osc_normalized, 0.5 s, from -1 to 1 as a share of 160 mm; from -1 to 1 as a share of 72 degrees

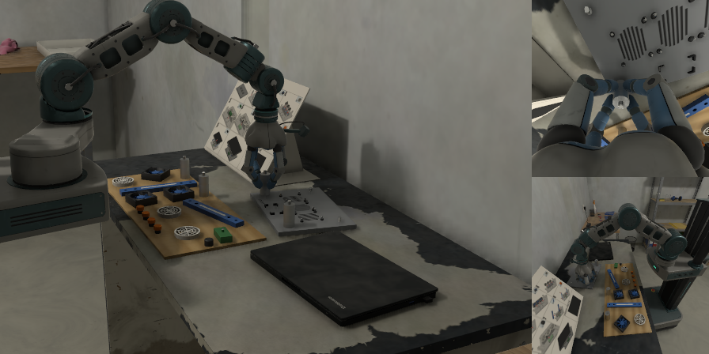R 626 60 55, 0 0 -100, -99 -11 0, 20, tips 0 -18 157, 19 0 157, 0 21 157, -20 0 157. Base. Camera -310 -1392 641, 51 80 -32, 84 -54 1

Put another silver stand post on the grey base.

[-0.001, 0.004, 0.000, 0.002, 0.003, 0.021, 0.94, 0.000, -0.040, 0.021, 0.053, 0.000, 0.032, 0.000, 0.046, 0.026, -0.045, 0.000, 0.028, 0.000, 0.000, 0.000]
